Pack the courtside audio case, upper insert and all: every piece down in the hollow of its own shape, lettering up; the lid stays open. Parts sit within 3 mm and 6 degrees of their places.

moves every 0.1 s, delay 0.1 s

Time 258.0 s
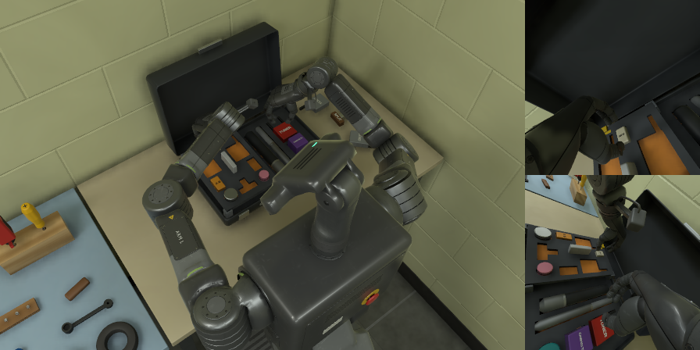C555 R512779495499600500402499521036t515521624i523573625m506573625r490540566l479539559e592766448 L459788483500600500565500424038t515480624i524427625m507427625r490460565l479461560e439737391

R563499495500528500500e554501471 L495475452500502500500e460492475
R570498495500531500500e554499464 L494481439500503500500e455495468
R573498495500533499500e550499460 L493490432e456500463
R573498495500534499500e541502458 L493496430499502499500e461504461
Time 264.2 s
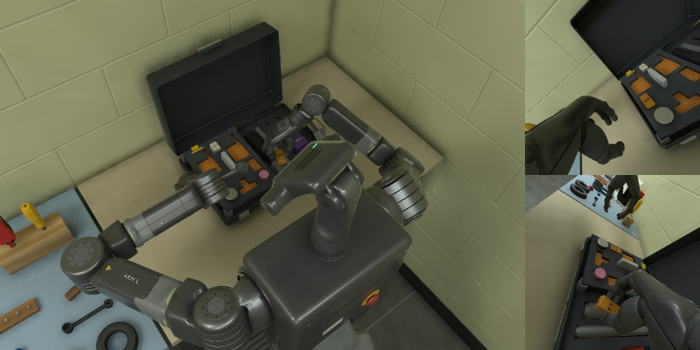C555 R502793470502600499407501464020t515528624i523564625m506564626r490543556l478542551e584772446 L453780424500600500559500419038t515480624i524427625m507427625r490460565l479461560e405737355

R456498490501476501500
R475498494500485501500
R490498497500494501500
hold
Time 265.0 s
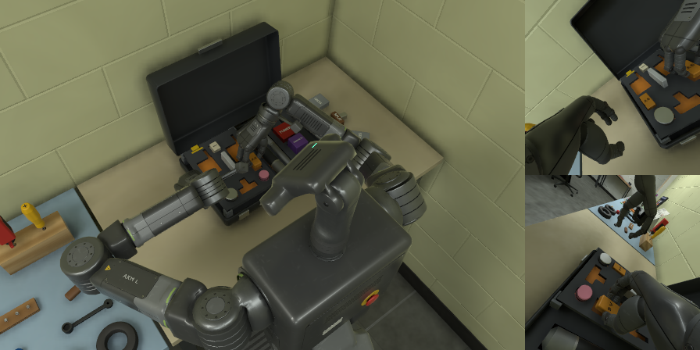C555 R489793468501600500418500442020t515528624i523564625m506564626r490543556l478542551e569770450 L453780424500600500559500419038t515480624i524427625m507427625r490460565l479461560e405737355

R500499499
R501501499500497500500
R501503500500495500500
hold
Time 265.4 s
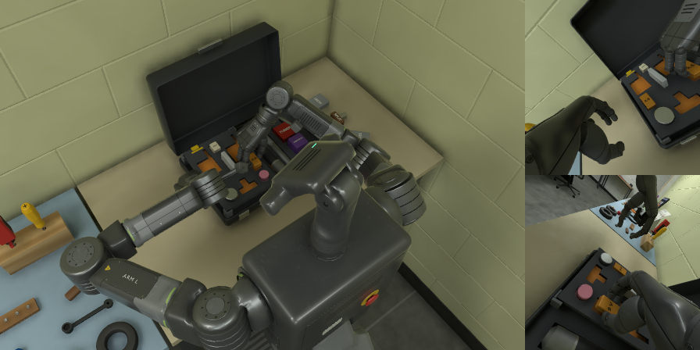C555 R489794468501600500421500439020t515528624i523564625m506564626r490543556l478542551e569770450 L453780424500600500559500419038t515480624i524427625m507427625r490460565l479461560e405737355

hold
R500499499t501520493m500489495
hold
hold
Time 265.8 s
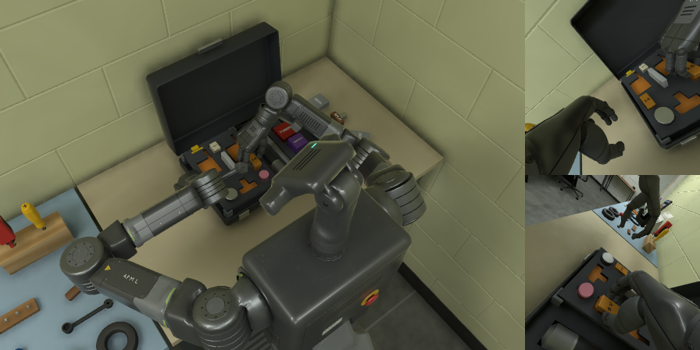C555 R489794468501600500421500438020t515528624i523564625m507564625r490543556l478542551e569770450 L453780424500600500559500419038t515480624i524427625m507427625r490460565l479461560e405737355

hold
R501499499
R502499499
hold
hold
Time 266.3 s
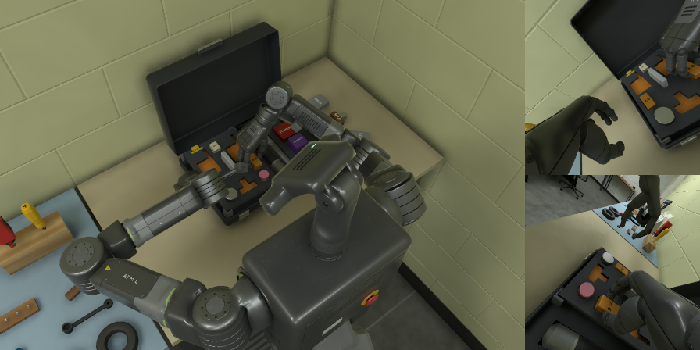C555 R490794468501600500421500438020t515528624i523564625m507564625r490543556l478542551e569770450 L453780424500600500559500419038t515480624i524427625m507427625r490460565l479461560e405737355

hold
R500500498
R500501498500501500500
R501502498
R501503499
R500503499
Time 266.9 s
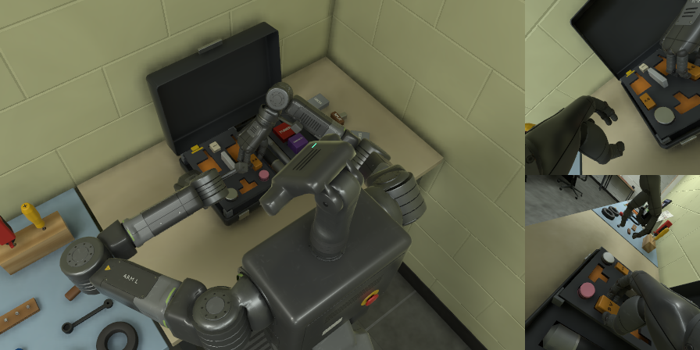C555 R490795468501600500421500439020t515528624i523564625m507564625r490543556l478542551e570771449 L453780424500600500559500419038t515480624i524427625m507427625r490460565l479461560e405737355

R500503499
R500499499
hold
hold
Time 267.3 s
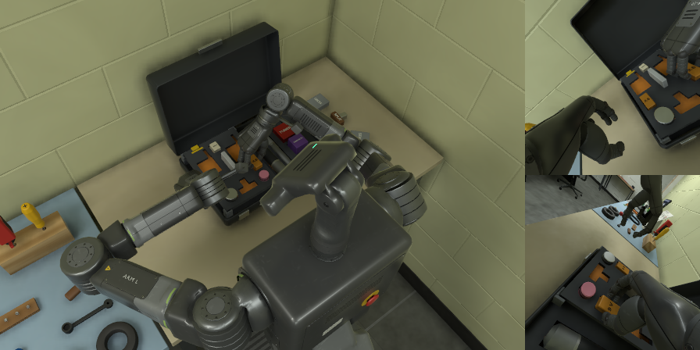C555 R490796468501600500421500439020t515528624i523564625m507563625r490543556l478542551e569771449 L453780424500600500559500419038t515480624i524427625m507427625r490460565l479461560e405737355

hold
hold
hold
R500499499500501500500
hold
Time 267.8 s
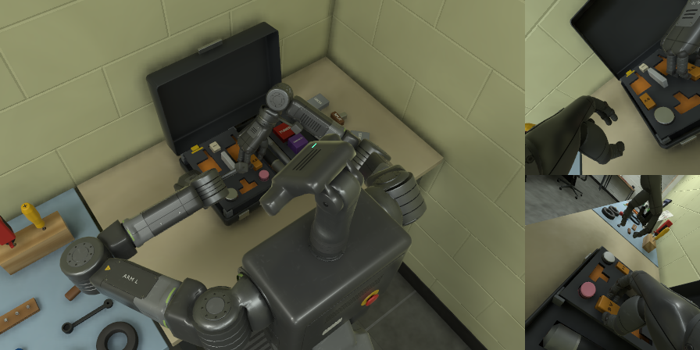C555 R490796468501600500421500439020t515528624i523564625m507563625r490543556l478542551e569771449 L453780424500600500559500419038t515480624i524427625m507427625r490460565l479461560e405737355

R499499500501502500500
R498500499
hold
R500499500
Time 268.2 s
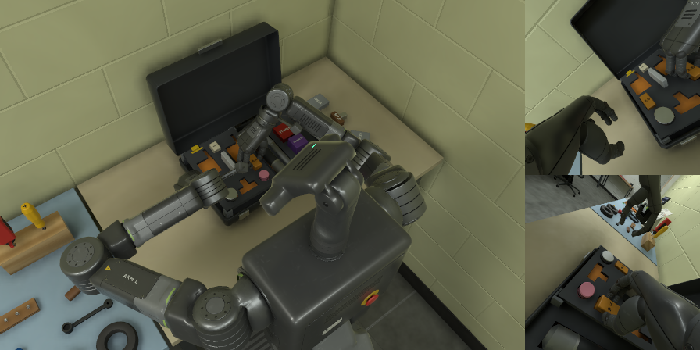C555 R489796468501600500419501441020t515528624i523564625m507563625r490543556l478542551e569771449 L453780424500600500559500419038t515480624i524427625m507427625r490460565l479461560e405737355

hold
R501499500
R501500498
hold
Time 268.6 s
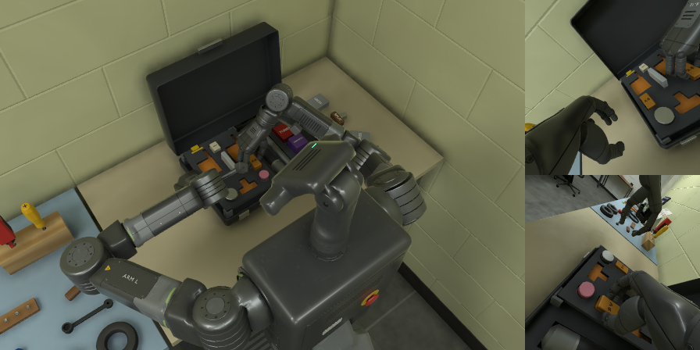C555 R489796468501600500419501441020t515528624i523564625m507563625r490543556l478542551e570771449 L453780424500600500559500419038t515480624i524427625m507427625r490460565l479461560e405737355

R501500499
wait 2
Rt501517496i499492498m499491497
R500500499t500507498i500497499m500496498
Rt500499500i500501500m500501500
R500499499
Rt500499500i500502500m500502500
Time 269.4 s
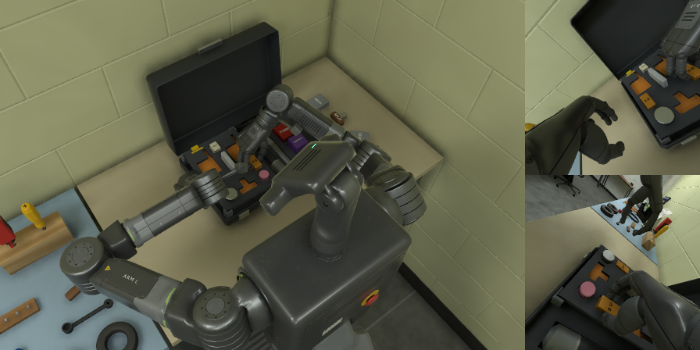C555 R489797468501600500419501441024t515526624i524566625m507565625r490543556l478542551e570771449 L453780424500600500559500419038t515480624i524427625m507427625r490460565l479461560e405737355

R500497499t500498500i500502500m500502500
R500493499t500496500i500504500m500504500
R500490499i500503500m500503500
R501490499t500499500m500503500r500499502l500499502
R501492499i500501500r500498506l500499503
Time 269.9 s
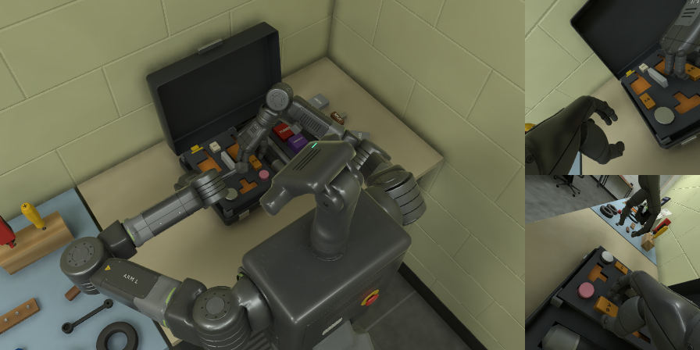C555 R489794468501600500419501441031t515523624i524569625m507569625r490543556l478541551e569770450 L453780424500600500559500419038t515480624i524427625m507427625r490460565l479461560e405737355

Rr500499504l501497504
Rr500497504l501499505
Rm499500500r500498504
Rl500501503
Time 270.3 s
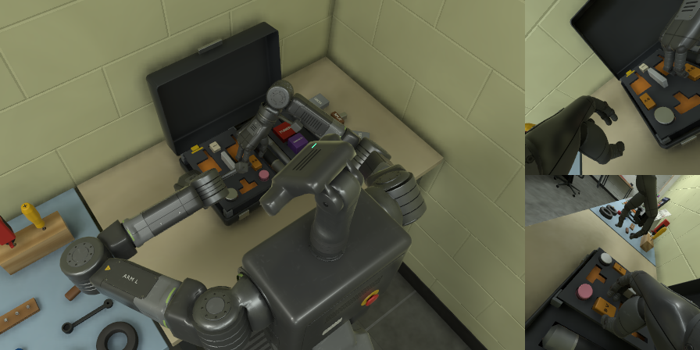C555 R489793468501600500419501441032t515523624i524570625m507570625r490540562l479539557e569770450 L453780424500600500559500419038t515480624i524427625m507427625r490460565l479461560e405737355

Rr500500502l500500502
Rt500506500i500495500m500494500r500501502
R500500499499501501500t500511500i500489500m500489500
Rt500502500i500499500m500499500
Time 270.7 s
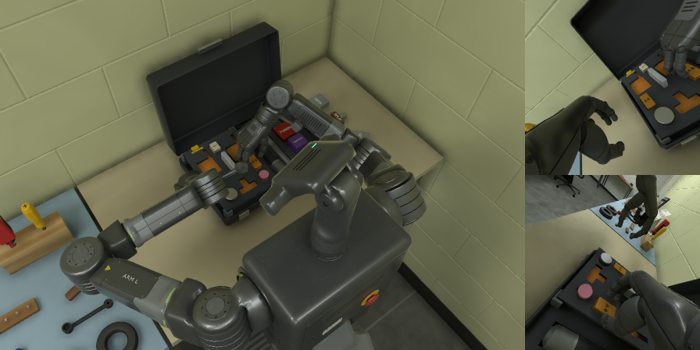C555 R489793468501600500419501441026t515526624i524567625m506567625r490540565l478539559e569770450 L453780424500600500559500419038t515480624i524427625m507427625r490460565l479461560e405737355

Rt501508498i499496499m500496498r500500499l501500499
Rt500503500i500496500m500496500r500500501l501500500
Ri500496500m500496500r500500501
Rt499501501i500496501m500497501r500500501l500500501
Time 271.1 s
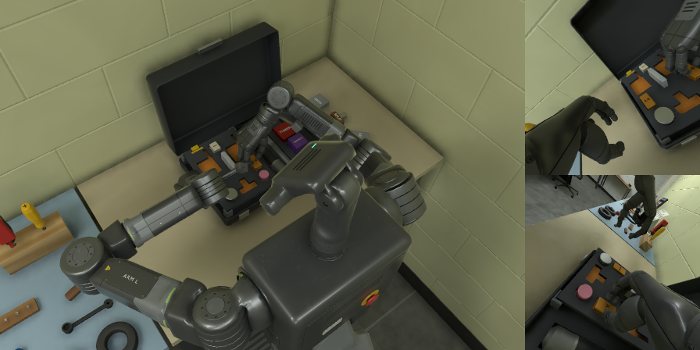C555 R489793468500600499419500442012t515533624i523561625m506560625r490540566l479539559e570770450 L453780424500600500559500419038t515480624i524427625m507427625r490460565l479461560e405737355

Rt500503499i500498499m500498499
R500501499t501511497i499494498m500494498r500500497l500500498
R500504499t500502500i500499500m500499500r500500499l500499500
R500506498t500505499i500497500m500498500r500500499l500500499
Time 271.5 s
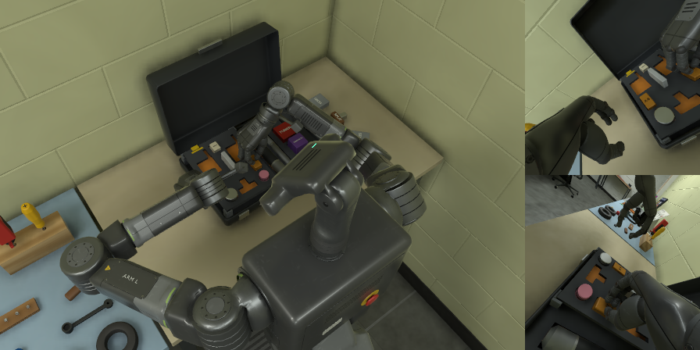C555 R489794468500600499419500442001t516540623i523556624m506556624r490540565l479539558e570770449 L453780424500600500559500419038t515480624i524427625m507427625r490460565l479461560e405737355

R501506498m500499500r500500497l500500497
R501507499t500502500i500499500l501501497
Rt500499500i500501500m500501500r500500497
R501506499t500498501r500501498l500501498
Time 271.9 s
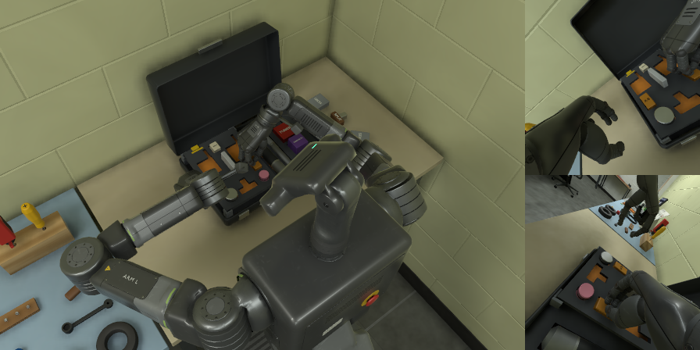C555 R489795468499600499419499442000t515541623i523554624m506555624r490540562l479540556e570771449 L453780424500600500559500419038t515480624i524427625m507427625r490460565l479461560e405737355

Rt500497501i500503501m500502501l500500499
R501506499r500501500
Rt500496501r500500502l500500502
Ri501503501l500500502
Rr500500502
Rt500496502m500502501l500499501
R501505500t500495502i501504501r500500501
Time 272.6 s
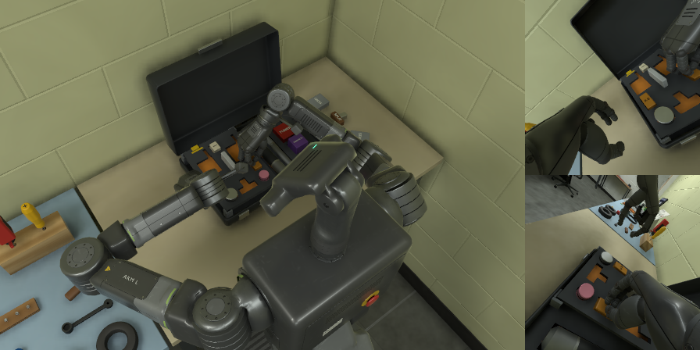C555 R489795468499600500419499442000t515541623i523554624m506556624r490541563l478539557e570771449 L453780424500600500559500419038t515480624i524427625m507427625r490460565l479461560e405737355

R501499500t500487503i501512503m501510502r500500501l501500501
R501491500500501500500t499472503i501521503m501523502r500500502l501500502
R502479501t500465501i501527501m500526501
R504469503500503500500t500474499i500525499m500524499
R511469513500509500500r500499501l500500501
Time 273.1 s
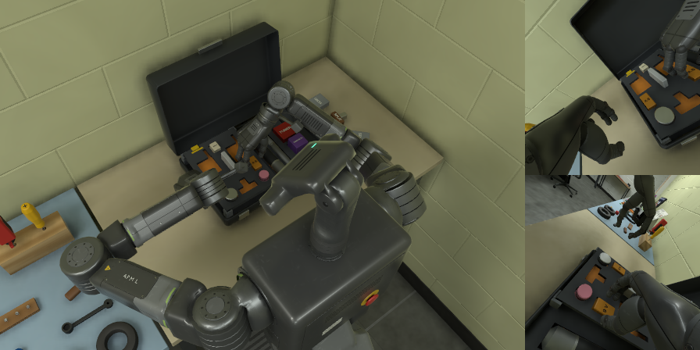C555 R490790469499600499418499443053t515511626i524579627m507581626r490541565l479539559e570769451 L453780424500600500559500419038t515480624i524427625m507427625r490460565l479461560e405737355

R519476525501516500500m500507499
R529486539500523500500
R536495547500529500500
R539499552500532500500
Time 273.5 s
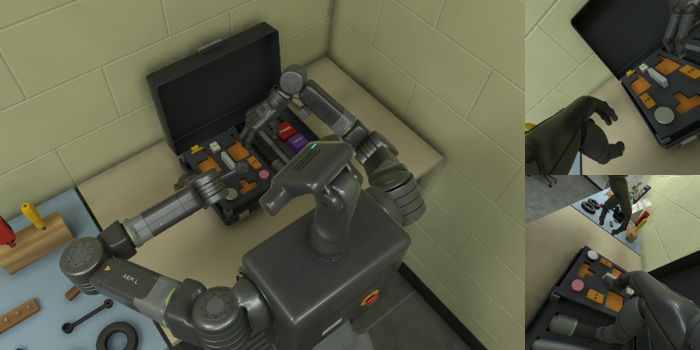C555 R498782481500600500406499465073t515502624i524591626m507591625r491540566l479539560e579765452 L453780424500600500559500419038t515480624i524427625m507427625r490460565l479461560e405737355

R539498553501532499500
R539498552501532499500
R539499552501532500500
R538505552501532500500
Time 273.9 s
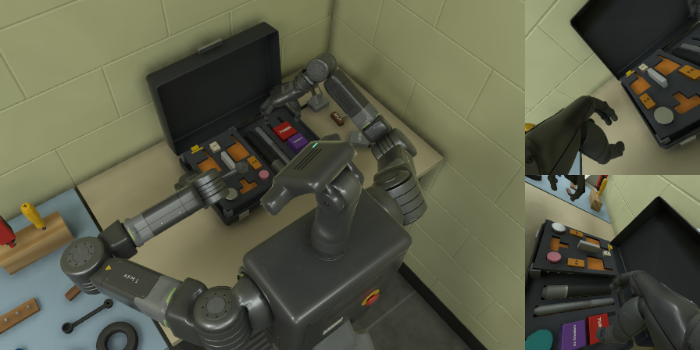C555 R515782503500600500401500511073t515502624i524591626m507591625r491540566l479539560e589762452 L453780424500600500559500419038t515480624i524427625m507427625r490460565l479461560e405737355

R538511552501532500500
R537521550501531499500
R536528548500530499500
R531534543501527499500
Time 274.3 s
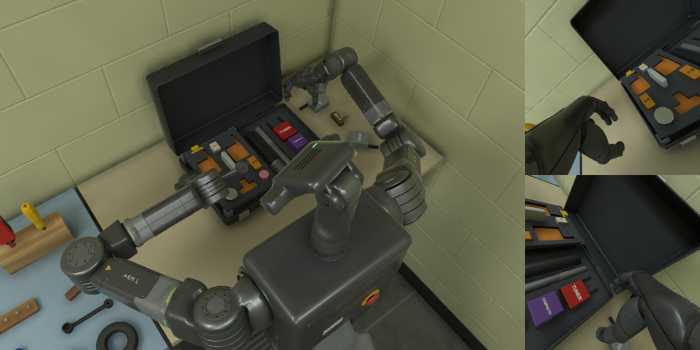C555 R528787522500600500413500549073t515502624i524591626m507591625r491540566l479539560e591761452 L454780424500600500559500419038t515480624i524427625m507427625r490460565l479461560e405737355

R526536537501523500500
R519534527501517500500
R514530519501512499500
R507522510501507499500
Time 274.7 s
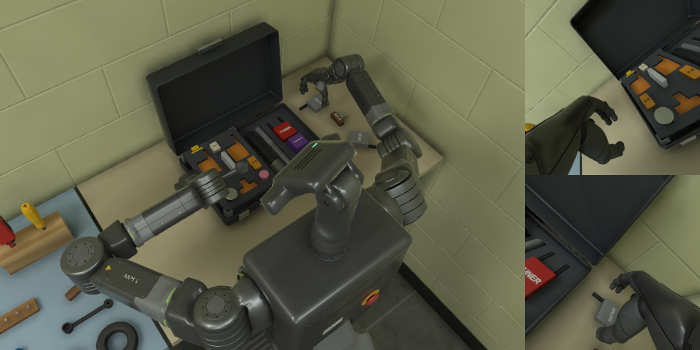C555 R541803540500600499435500576073t515502624i524591626m507591625r491540566l479539560e588763452 L453780424500600500559500419038t515480624i524427625m507427625r490460565l479461560e405737355

R502516503
R500508500
R500502499
hold
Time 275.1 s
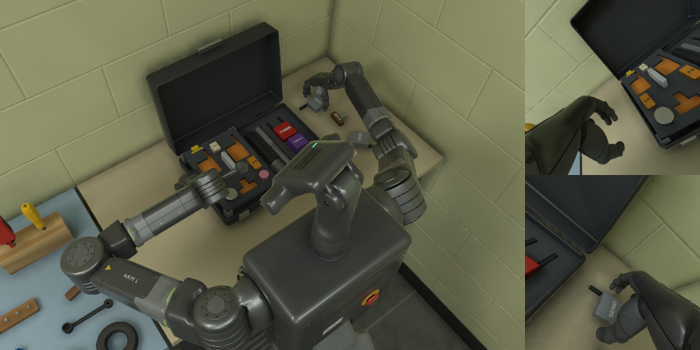C555 R542809542500600500438500579073t515502624i524591626m507591625r491540566l479539560e586764452 L453780424500600500559500419038t515480624i524427625m507427625r490460565l479461560e405737355

hold
hold
hold
R499498498
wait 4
Re506494502
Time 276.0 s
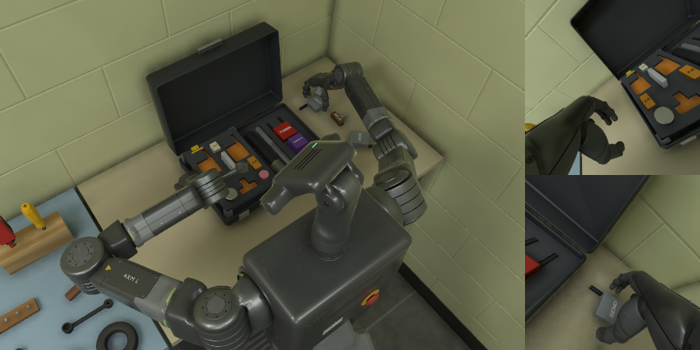C555 R542809542500600500438500579073t515502624i524591626m507591625r491540566l479539560e586764452 L453780424500600500559500419038t515480624i524427625m507427625r490460565l479461560e405737355

Re511489504
Re512487505
R500498499e510488504
Re506491503
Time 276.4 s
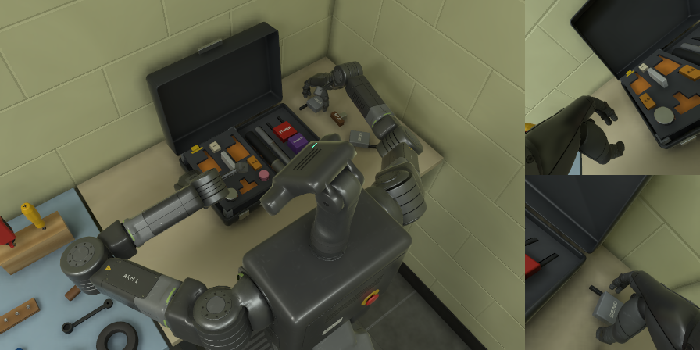C555 R542809542501600500438501579073t515502624i524591626m507591625r491540566l479539560e591759453 L453780424500600500559500419038t515480624i524427625m507427625r490460565l479461560e405737355

hold
hold
R500499499t500501500i500501500m500499500
R499502499t500505500i500497500m500495500
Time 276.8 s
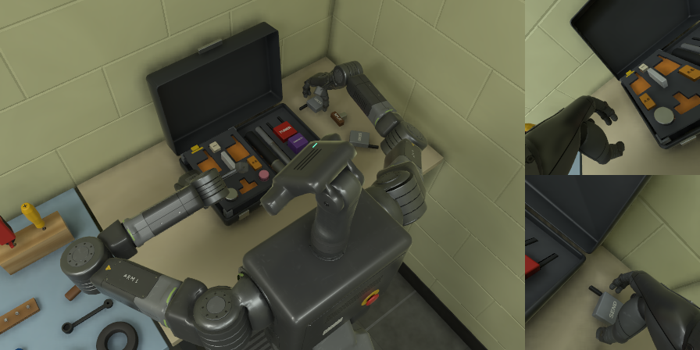C555 R542809542500600500438500579073t515502624i524591626m507591625r491540566l479539560e591758454 L453780424500600500559500419038t515480624i524427625m507427625r490460565l479461560e405737355

R498505500
R498505500t500505500m500495500
R498504499t500505500i500497500m500495500
Rt500505500i500497500m500495500
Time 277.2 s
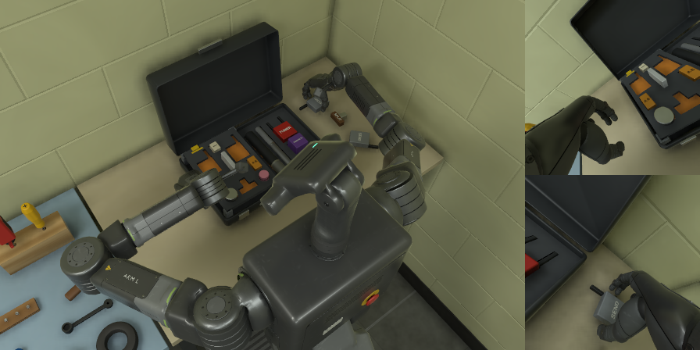C555 R542811542500600500438501579064t515508624i524588626m506585625r491540566l479539560e590759454 L453780424500600500559500419038t515480624i524427625m507427625r490460565l479461560e405737355

Rt500504500i500497500m500495500
R500498499501500501500t500504500i500496500m500495500
Rt500504500m500495500
Rt500504500i500496500m500495500
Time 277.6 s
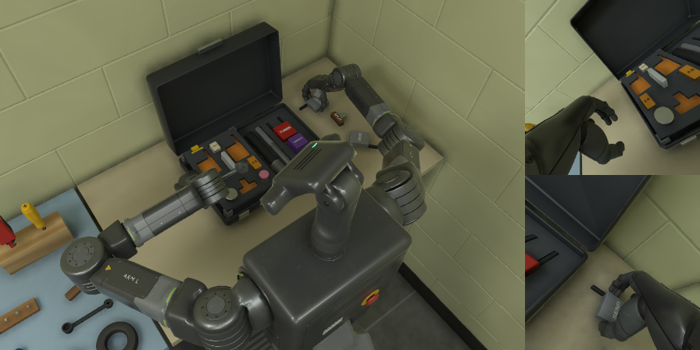C555 R541811542500600500438499579053t515513624i524583626m506579625r491540566l479539560e590759454 L453780424500600500559500419038t515480624i524427625m507427625r490460565l479461560e405737355

Rt500499500i500496500m499500500
Ri500495500m500501500
Ri500495500
Ri500494500
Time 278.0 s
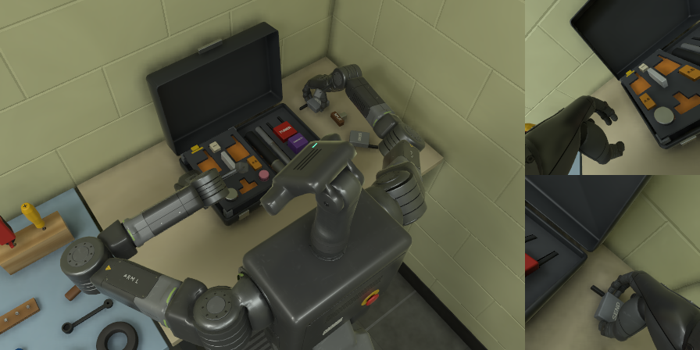C555 R541811542500600500438499579051t515512624i524579626m506579626r491540566l479539560e590759454 L453780424500600500559500419038t515480624i524427625m507427625r490460565l479461560e405737355

Rt500504500i500498500m500498500
Rt500512499i499496499m500494499r500501498l500500498
Rt501520497i499492498m500491498r500500497
Rt501521497i499490498m500491498l501500497
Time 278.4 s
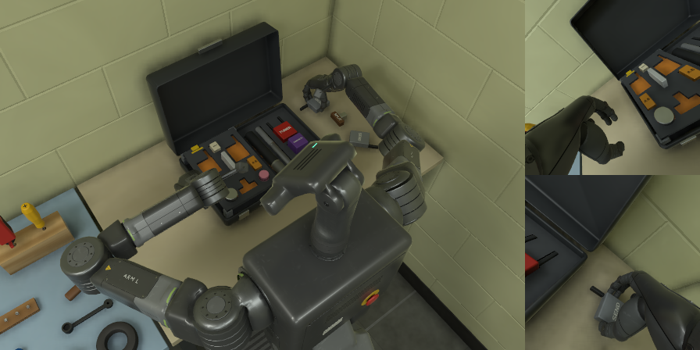C555 R541812542500600500438499579048t515514624i524577626m506577625r491540565l479539559e590759454 L453780424500600500559500419038t515480624i524427625m507427625r490460565l479461560e405737355

Rt502521496i499488498m500490497r500500497
Rm499489497r500500497l501501497
hold
Rr499500497l500500498
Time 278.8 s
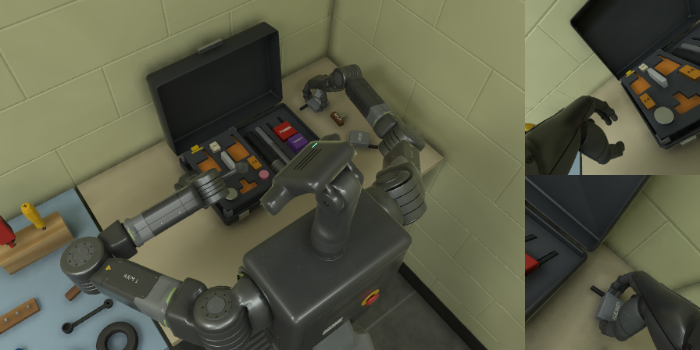C555 R541812542500600500438499579046t515515624i524576625m506576625r491540561l479540555e590759454 L453780424500600500559500419038t515480624i524427625m507427625r490460565l479461560e405737355

Rl500500498
R500497498r500501497l500500498
R500491498
R502482495500502500500r500501498l500501498
R507471486500507500500
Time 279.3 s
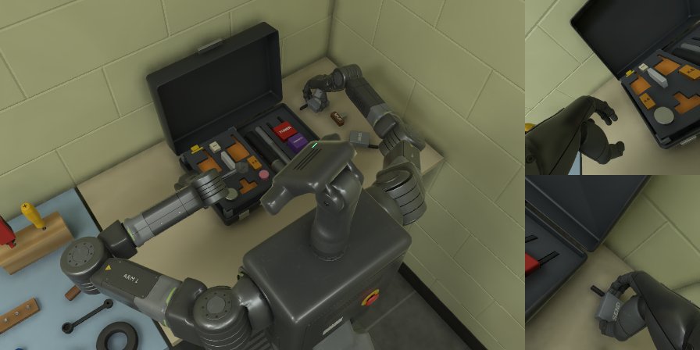C555 R541810542500600500438500579046t515515624i524576625m506576625r491541558l479540553e592759453 L453780424500600500559500419038t515480624i524427625m507427625r490460565l479461560e405737355

R512464474500513500500
R508463461500519500500r499501499l500501499
R501467450500523500500
R483476446499527499500
